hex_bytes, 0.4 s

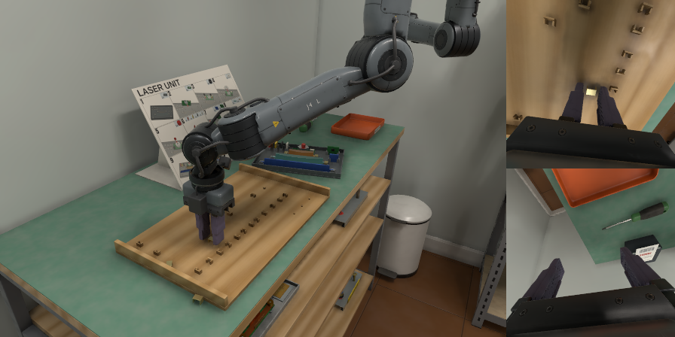R 386 296 1473, -36 88 31, -65 0 -76, 94. L -91 470 641, 1 100 0, 86 -1 -50, 26. Base. Camera 499, 0 44 90, 100 0 0

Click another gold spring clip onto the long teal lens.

8008008008008008000008028058128167F17FEFFF800800800
